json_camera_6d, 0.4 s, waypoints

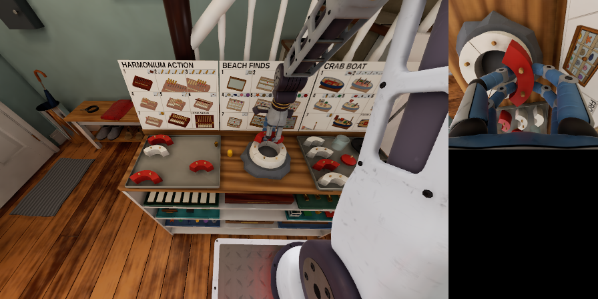R 193 -62 648, 0 60 80, 10 -80 59, 24, tips 18 -19 146, 18 21 145, -18 21 145, -18 -20 145. Base. Camera 552, 0 -66 -76
{"arm": {"position": [0.193, -0.062, 0.648], "rotation": [-0.995, -0.082, 0.056, 0.099, -0.799, 0.593], "gripper": 0.024, "thumb": [0.018, -0.019, 0.146], "index": [0.018, 0.021, 0.145], "middle": [-0.018, 0.021, 0.145], "ring": [-0.018, -0.020, 0.145]}, "base": [0.000, 0.000, 0.000]}

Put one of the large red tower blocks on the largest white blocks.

{"arm": {"position": [0.193, -0.057, 0.654], "rotation": [-0.995, -0.081, 0.056, 0.099, -0.799, 0.593], "gripper": 0.010, "thumb": [0.019, -0.004, 0.140], "index": [0.017, -0.001, 0.137], "middle": [-0.020, -0.001, 0.136], "ring": [-0.020, 0.000, 0.137]}, "base": [0.000, 0.000, 0.000]}
